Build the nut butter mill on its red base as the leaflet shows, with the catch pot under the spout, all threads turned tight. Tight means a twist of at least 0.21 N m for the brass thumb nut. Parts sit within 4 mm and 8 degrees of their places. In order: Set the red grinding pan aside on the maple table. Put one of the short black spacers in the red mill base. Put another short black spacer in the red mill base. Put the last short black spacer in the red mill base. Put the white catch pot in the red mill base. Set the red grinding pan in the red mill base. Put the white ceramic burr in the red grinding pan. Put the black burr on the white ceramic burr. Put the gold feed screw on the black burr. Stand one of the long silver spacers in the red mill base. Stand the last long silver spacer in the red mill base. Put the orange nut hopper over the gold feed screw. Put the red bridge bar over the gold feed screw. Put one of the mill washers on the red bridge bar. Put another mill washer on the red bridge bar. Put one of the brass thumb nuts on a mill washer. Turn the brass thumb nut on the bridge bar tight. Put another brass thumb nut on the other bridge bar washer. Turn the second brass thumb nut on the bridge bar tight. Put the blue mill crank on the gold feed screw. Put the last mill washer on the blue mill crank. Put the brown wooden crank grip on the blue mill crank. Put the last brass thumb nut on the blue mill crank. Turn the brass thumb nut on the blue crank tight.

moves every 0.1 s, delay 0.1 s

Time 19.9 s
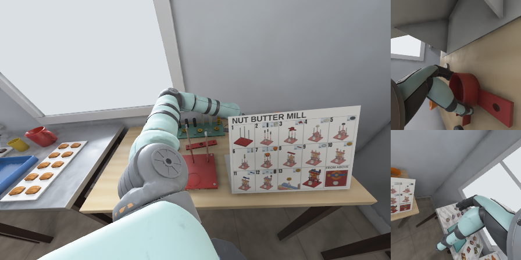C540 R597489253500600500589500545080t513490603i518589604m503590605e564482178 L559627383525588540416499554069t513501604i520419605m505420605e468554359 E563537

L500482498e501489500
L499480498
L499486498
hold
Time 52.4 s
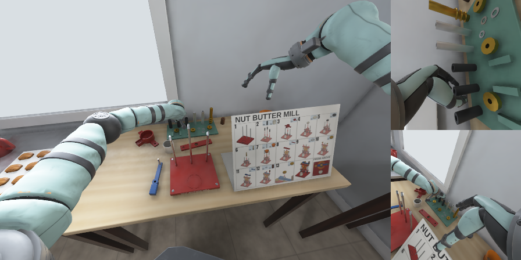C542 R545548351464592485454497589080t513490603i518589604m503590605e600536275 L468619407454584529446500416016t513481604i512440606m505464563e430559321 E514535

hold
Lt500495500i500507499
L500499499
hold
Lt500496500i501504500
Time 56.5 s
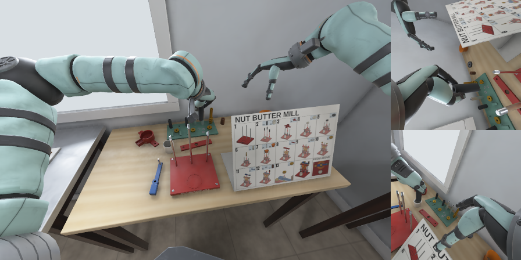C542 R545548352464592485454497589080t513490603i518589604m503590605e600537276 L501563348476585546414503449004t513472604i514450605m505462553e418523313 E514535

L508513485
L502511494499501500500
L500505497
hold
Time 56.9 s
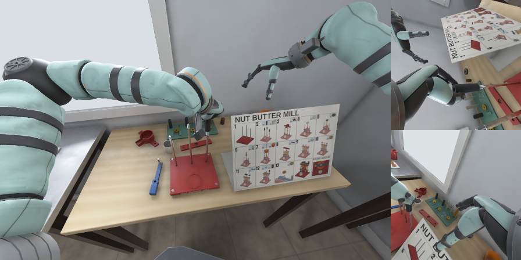C542 R545548352464592485454497589080t513490603i518589604m503590605e600536276 L506568341479586546411503454004t513472604i514450605m505462553e421524315 E514535

L499499499
Lt502484495i502516494
hold
hold
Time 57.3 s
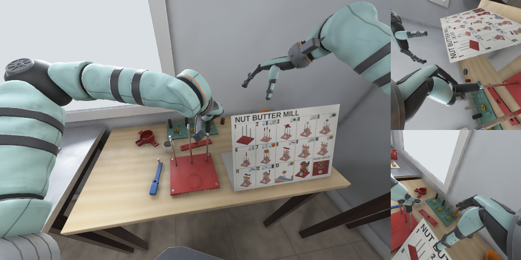C542 R545548352464592485454497589080t513490603i518589604m503590605e600536276 L506568341479586546411503454004t513472604i513450605m505462553e421524315 E514535

hold
L500499500501500499500
L500498501
L500498501
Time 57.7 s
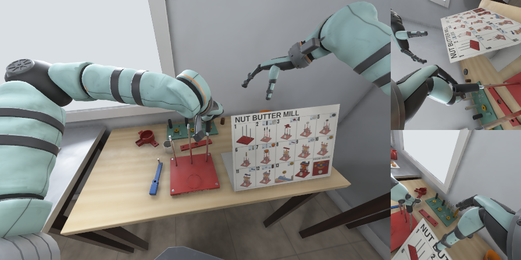C542 R545548352464592485454497589080t513490603i518589604m503590605e600536276 L506569341479586547411504454004t513472604i513450605m505462553e421524315 E514535

hold
hold
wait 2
L499499499498500500500
L499499499497500500500
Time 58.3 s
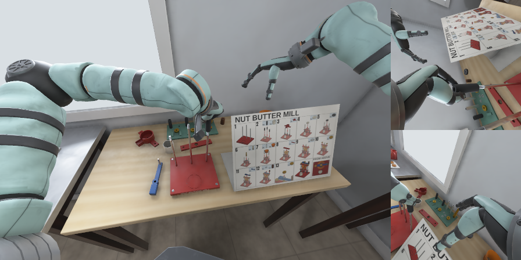C542 R545548352464592485454497589080t513490603i518589604m503590605e600536276 L506568341479586547411504454004t513472604i513450605m505462553e421525315 E514535

L500500499
L500501499499500500500
L500501499
L500501499
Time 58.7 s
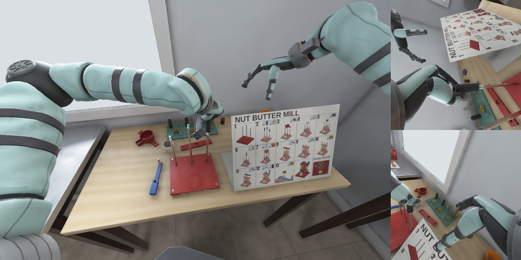C542 R545548352464592485454497589080t513490603i518589604m503590605e600536276 L506569341479587544411502454004t513472604i513450605m505462553e421525315 E514535

L499502499
L499502498
L500501498
hold
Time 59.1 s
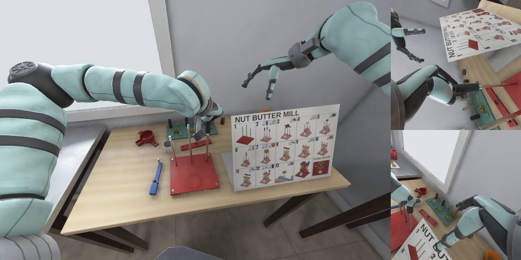C542 R545548352464592485454497589080t513490603i518589604m503590605e600536276 L506571341479587544411502454004t513472604i513450605m505462553e420526315 E514535

hold
L499499499
hold
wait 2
L500509499
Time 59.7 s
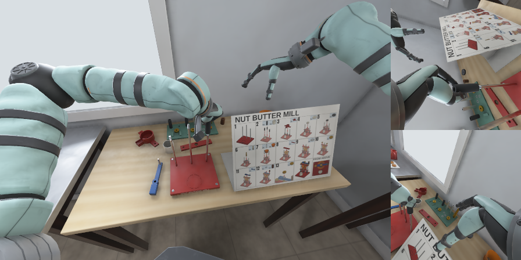C542 R545548352464592485454497589080t513490603i518589604m503590605e600536276 L506571341479587544411502454004t513472604i513450605m505462553e421526315 E514535

L500520499
L500531499e502517506
L500540498e504523507
L500544499e504529508
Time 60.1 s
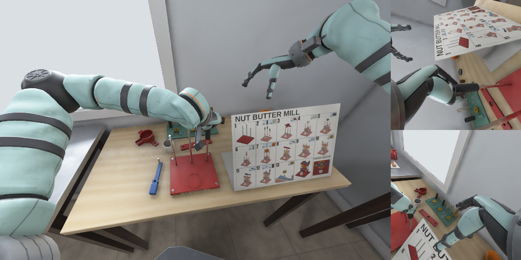C542 R545547351464592485454497589080t513490603i518589604m503590605e600536276 L506581341479587544411502454004t513472604i513450605m505462553e421529317 E514535

L499544499e504529506
L498550497
L499495503501500499500
hold
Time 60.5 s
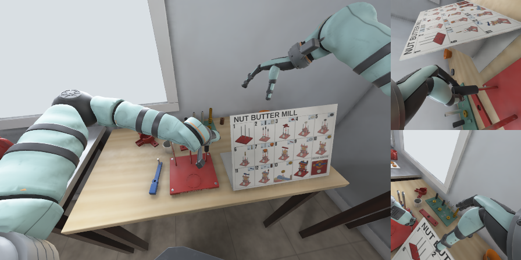C542 R545548352464592485454497589080t513490603i518589604m503590605e599537277 L506599342478587544411501454005t508474604i513451605m506462550e423542321 E514535

hold
Lt505479493
hold
L498496501499500499500
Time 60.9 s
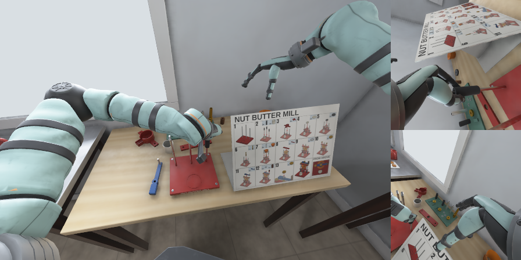C542 R545548351464592485454497589080t513490603i518589604m503590605e599536276 L507591341479586546411503454006t509476605i514454604m506461552e423537319 E514535

L498501500501500500500
L498509500503500501500
L498520500
L499528500t506482494
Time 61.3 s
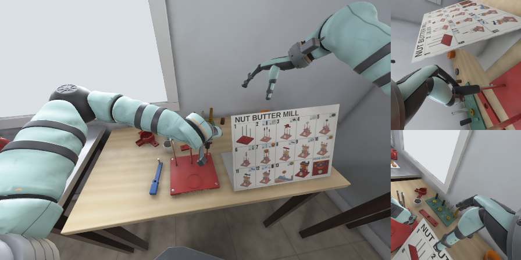C542 R545548352464592485454497589080t513490603i518589604m503590605e600537276 L508595342478584550411503454005t509475604i514453604m505461551e425541320 E514535

L499532501
L499533501500500499500
L499533500e503522502
L499530500
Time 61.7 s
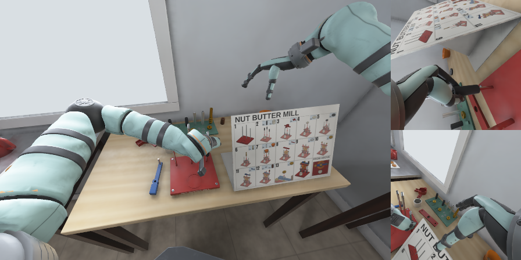C542 R545548352464592485454497589080t513490603i518589604m503590605e600537276 L508607342478584550411504454005t509475604i514453604m505461551e426548321 E514535

L499523500
L499514500
L499507500
hold
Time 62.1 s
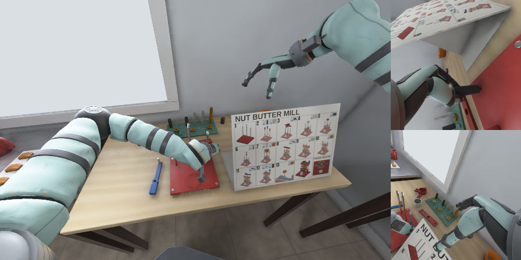C542 R545547351464592485454497589080t513490603i518589604m503590605e600536276 L507616341478584550411504454005t509475604i514453604m505461551e427554321 E514535

L499500500
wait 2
L498500499
L497500499
L497501499
L496501499i503515494
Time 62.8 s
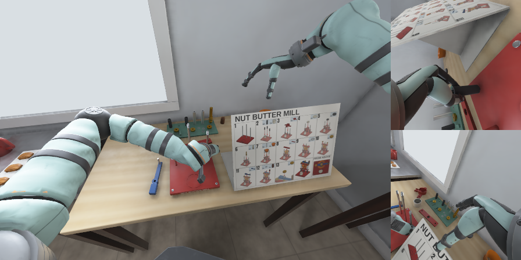C542 R545548351464592485454497589080t513490603i518589604m503590605e600536276 L507616341478584550411504454005t509475604i514453604m505461551e426555321 E514535

hold
hold
Lt504489497i500511495
Lt501497500i499503499m500500501
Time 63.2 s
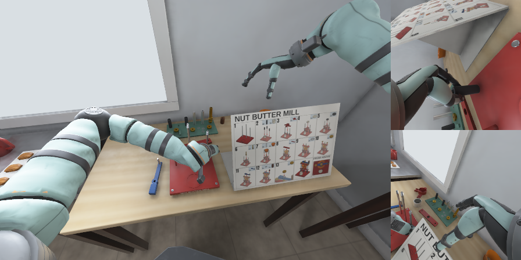C542 R545548351464592485454497589080t513490603i518589604m503590605e599536276 L507616341478584550411504454005t509474604i516452605m505461551e426555321 E514535

Lt500501500i499499500
Lt500501500i500499500
Lt500502500i500498500
Lt500502500i500498500
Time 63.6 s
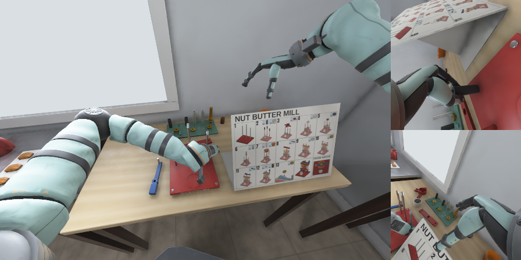C542 R545547351464592485454497589080t513490603i518589604m503590605e600536276 L507616341478584550411504454008t508476604i514450605m505461551e426555321 E514535

Lt502506500i500492500m500500502
Lt503505500i499492500m500502505
Lt503503500m500502508
Lt502500500m499502512
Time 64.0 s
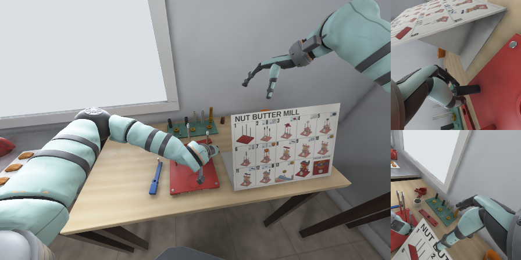C542 R545547351464592485454497589080t513490603i518589604m503590605e600536276 L507616341478584550411504454017t510481604i513442605m506462553e426555321 E514535

Lt502500500m499501509
Lm499500508
Lt501500500m500499509
Lm500499509
Lm500498509
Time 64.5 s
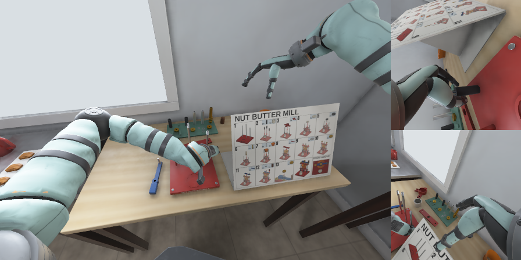C542 R545547352464592485454497589080t513490603i518589604m503590605e599536277 L507616340478584550411504454016t512481604i513440605m505465560e426555321 E514535

L497498503m499497508
L499491499499499500500
L502480494m499497505
L505468488m500497502
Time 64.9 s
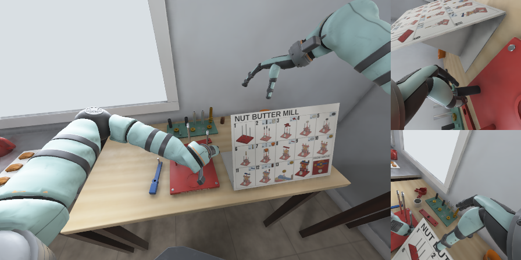C542 R545548352464592485454497589080t513490603i518589604m503590605e599536277 L507615340478584550411504454017t512481604i513440605m505463568e427554321 E514535

L505458485m500499497e505471500
L503450489m500500496
L501445496
L498446501
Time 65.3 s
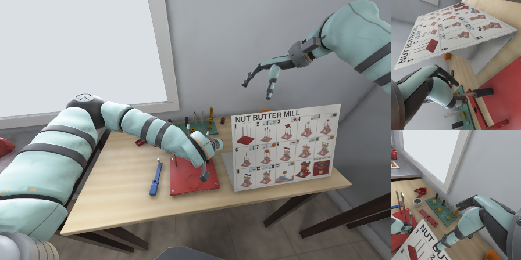C542 R545548351464592485454497589080t513490603i518589604m503590605e600536276 L509596335478584549411504454018t512481604i513441605m505461566e428539320 E514535

L494449508500500501500m500500498
L487458520501500501500
L480469531502500501500m500501498
L474485538503500502500
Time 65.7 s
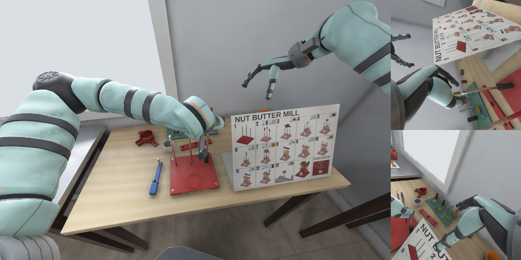C542 R545548352464592485454497589080t513490603i518589604m503590605e600536276 L505576341477584550411503454017t512481604i513441605m505461564e420530316 E514535

L471499543504500502500
L471505544504500502500m500501499
L472507543503499502500
L472507543503499502500
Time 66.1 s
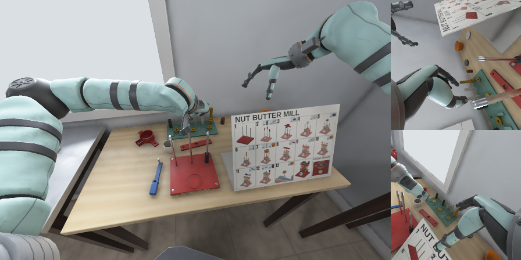C542 R545548351464592485454497589080t513490603i518589604m503590605e600536276 L495575358475581553411503454017t512481604i513441605m505463563e412533314 E514535

L472507543503500502500
L472507543504500502500
L472507543504500502500e497508500
L472508542503500502500e501507502
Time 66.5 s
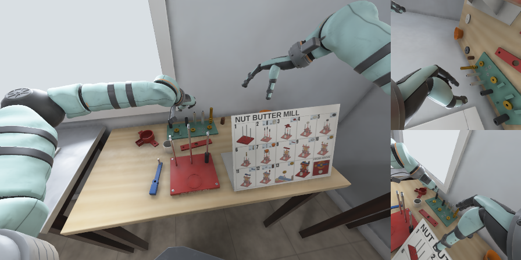C542 R545548351464592485454497589080t513490603i518589604m503590605e600536276 L483579378472578556411502454017t512481604i513441605m505463563e407538313 E514535

L472511541503500502500
L471517538504500502500
L471524532504500502500
L472533523504500502500
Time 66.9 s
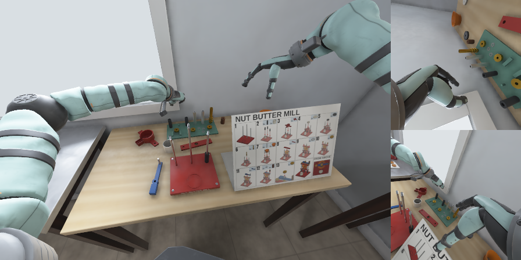C542 R545548351464592485454497589080t513490603i518589604m503590605e600536276 L470584396470575560411501454017t512481604i513441605m505463563e406542313 E514535

L475539514504500502500
L479539506503500502500
L484535502502500502500
L491526500
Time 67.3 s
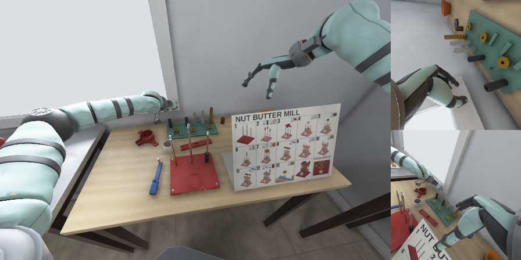C542 R545548351464592485454497589080t513490603i518589604m503590605e600536275 L458600404468571563411501454017t512481604i513441605m505463563e405551313 E514535

L497516499
L500507499501499500500
hold
hold
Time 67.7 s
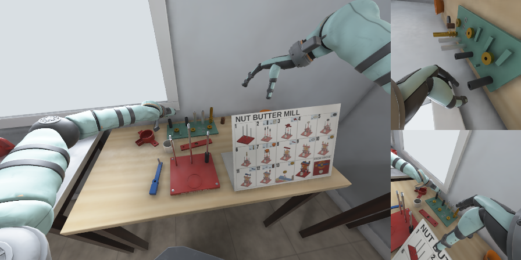C542 R545548351464592485454497589080t513490603i518589604m503590605e600536276 L456609405467570564411500453017t512481604i513441605m505463563e405556313 E514535

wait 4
L501498498
hold
L501498499
hold
hold
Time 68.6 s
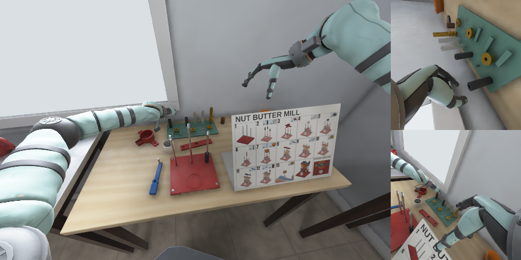C542 R545548351464592485454497589080t513490603i518589604m503590605e600536276 L456609405467569564412501453017t512481604i513441605m505463563e405557313 E514535

L501504498
L502511498501501501500
L502515499
L500516499501500501500
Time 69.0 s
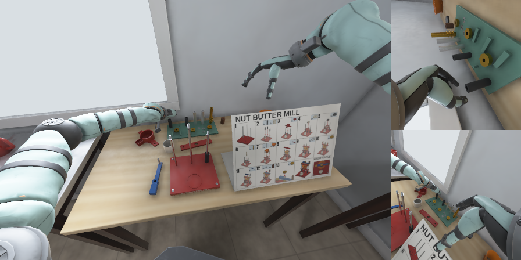C542 R545548351464592485454497589080t513490603i518589604m503590605e600536276 L457612405467569564411500454017t512481604i513441605m505463563e405558313 E514535

L500514498
L500510498
hold
L501500498
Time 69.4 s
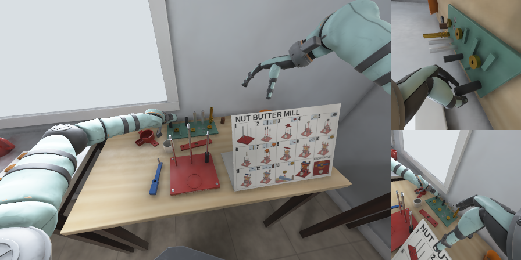C542 R545548351464592485454497589080t513490603i518589604m503590605e600536275 L457618405466568565411500454017t512481604i513441605m505463563e407563313 E514535

hold
hold
Lt500497500i500503500
Lt500495500i500505500
hold
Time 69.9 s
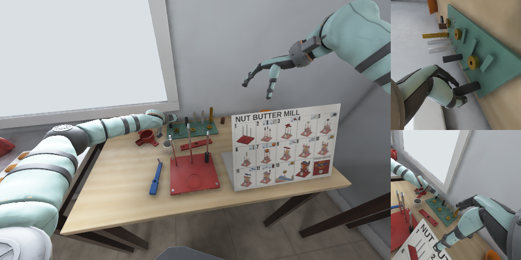C542 R545548351464592485454497589080t513490603i518589604m503590605e600536276 L457619405466568565411500454015t513480604i513442605m505463563e407563313 E514535

Lt500496500i500505500
Lt500496500i500505500
Lt500496500i500505500
Lt501500500i500501500
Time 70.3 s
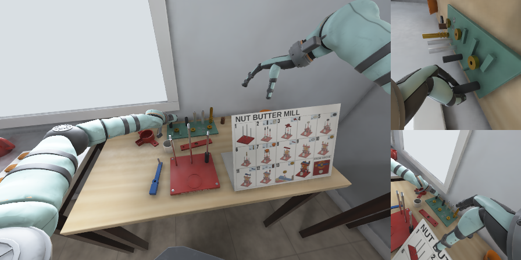C542 R545548351464592485454497589080t513490603i518589604m503590605e600536276 L457619405466568565411500454008t513476605i513447606m505463562e407563313 E514535

Lt501494498i501507498m500500499
Lt501487496i502513495m500500497
Lt502482494i503517493
Lm500500497
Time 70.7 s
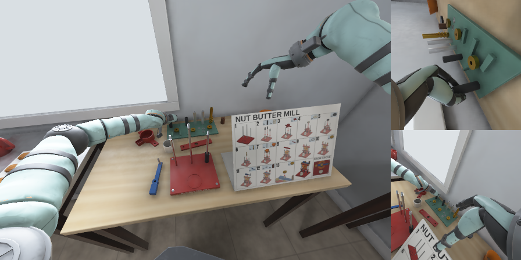C542 R545548351464592485454497589080t513490603i518589604m503590605e600536276 L457619405466568565411500454005t513474604i513450605m505463561e407563313 E514535

L500494499t501487496i502511496m500500497e503494502
L501490498t501493498i501504499
L501485498t500501500i499498501m500500497
L500484498t501500500i499500501
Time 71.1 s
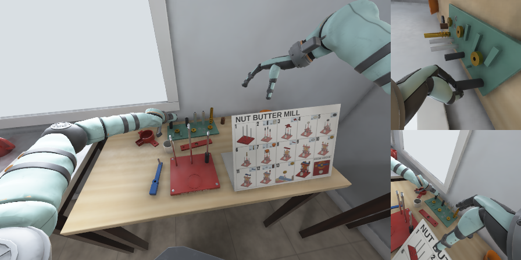C542 R545548351464592485454497589080t513490603i518589604m503590605e600536276 L457616405466568565411500454000t513467602i515457603m505463557e406561313 E514535

L500484498m500500498
L501486499t500497499i500503499m500500498
L500492499t499501502i499498502m500500507
Li499499502
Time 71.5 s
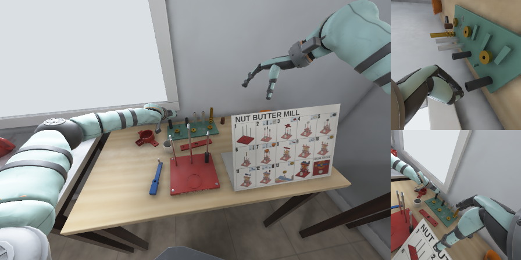C542 R545548351464592485454497589080t513490603i518589604m503590605e600536276 L457611405466568565411500454000t513467602i514457603m505463555e406558313 E514535

Lt500500502i500500502m500500506
Lt500497501i500503500
Lt500495500
Lt500498499i500503499
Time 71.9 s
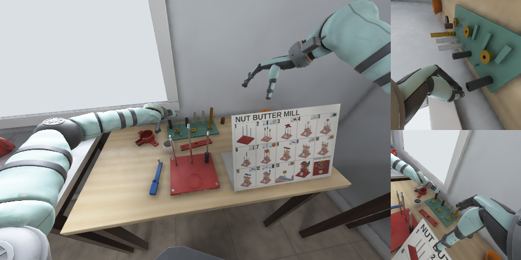C542 R545548351464592485454497589080t513490603i518589604m503590605e600536276 L457611405466568565411500454000t513467605i514456606m505463562e405558313 E514535

Lt501491497i502510497m500500499
Lt501493497i502509497m500500497
Lt501495499i501505499
Lm500500497
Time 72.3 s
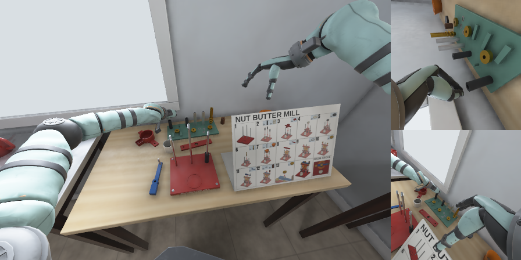C542 R545548351464592485454497589080t513490603i518589604m503590605e600536276 L457611405466568565411500454000t513466604i515458605m505463560e405558313 E514535

L501497498t500496499
L501495497t500500499i499498500
L501493496t500509500i498486502m500500502
L501492494t500514500i499484501m500500504
L501492493t500513500i498480501
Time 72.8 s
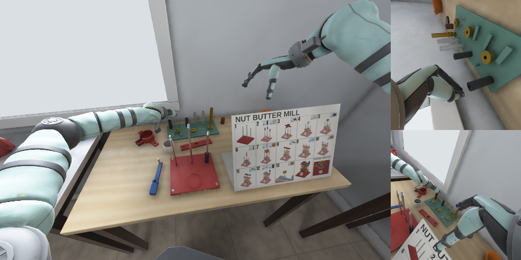C542 R545548351464592485454497589080t513490603i518589604m503590605e600536276 L457610405466568565411500454000t512469605i514457605m505463559e405557313 E514535

L501496494i499487499
L500501495500499500500i499494499
L500503497t500501500
L501503498
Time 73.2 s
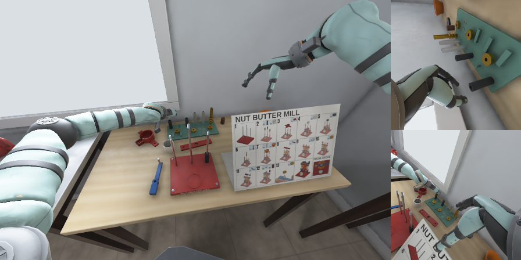C542 R545548351464592485454497589080t513490603i518589604m503590605e600536276 L457609403466568565412500453018t512481605i513439606m505463562e404556312 E514535

hold
hold
Lt500499500
hold
L500499499
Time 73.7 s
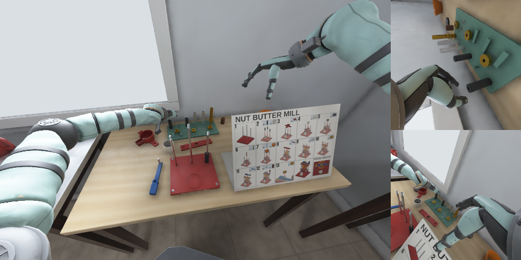C542 R545548351464592485454497589080t513490603i518589604m503590605e600536276 L457610403466568565412500453017t512481605i512439606m505463562e404557312 E514535

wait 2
L500498498
L500499498
L500507498
L500515498500501500500
L500517499
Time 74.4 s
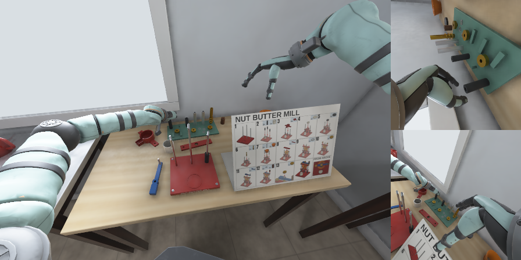C542 R545548351464592485454497589080t513490603i518589604m503590605e600536276 L457613402466568565412500453017t512481605i512439606m505463562e404558312 E514535

L500515499
L500508498
hold
hold
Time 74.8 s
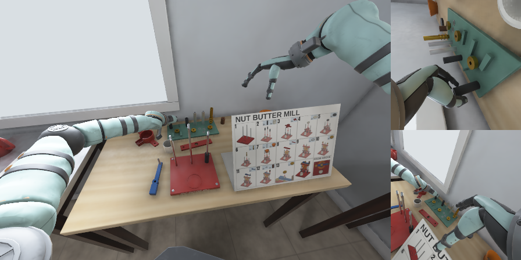C542 R545548351464592485454497589080t513490603i518589604m503590605e600536276 L457619402466568565411500454017t512481605i512439606m505463562e405563312 E514535

L501498499
hold
Lt500496500i500504500
Lt500494500i500506500
Li500506500
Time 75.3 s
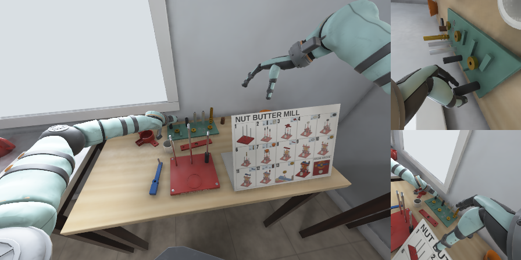C542 R545548351464592485454497589080t513490603i518589604m503590605e600536276 L457619402466568565411500454016t512480605i512440606m505463562e405563312 E514535

Lt500495500i500507500
Lt500495500i500507500
Lt500499500i500504500
Lt501493498i502508497m500500499
